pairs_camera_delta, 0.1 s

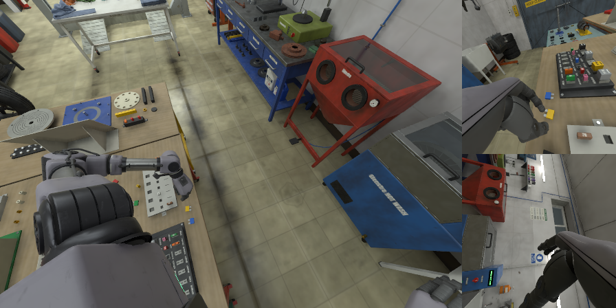R 507 361 364, 95 17 25, 19 -98 -4, 96, tips 15 -12 123, 26 105 124, 5 106 125, -16 106 122, -40 102 103. L -262 219 806, -27 62 74, -72 -64 27, 9, tips 15 -29 124, 22 -63 125, 5 -43 74, -11 -40 66, -27 -38 59. Base. Camera 1763, 0 -49 -87

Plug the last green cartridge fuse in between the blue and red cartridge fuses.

R: position x=+0 y=+2 z=-1 rotation rx=-0.1 ry=+0.0 rz=+0.0 thumb thumb_x=+0 thumb_y=+0 thumb_z=+0 ring ring_x=+0 ring_y=+0 ring_z=+0 | L: position x=+0 y=+3 z=-1 rotation rx=-0.1 ry=+0.0 rz=+0.0 grip=-1 thumb thumb_x=-1 thumb_y=+0 thumb_z=+0 index index_x=+0 index_y=+0 index_z=+0 middle middle_x=+0 middle_y=+0 middle_z=-1 ring ring_x=+0 ring_y=+0 ring_z=+0 little little_x=+0 little_y=+0 little_z=+0 | base forward=+15 left=+20 turn_left=+0.0
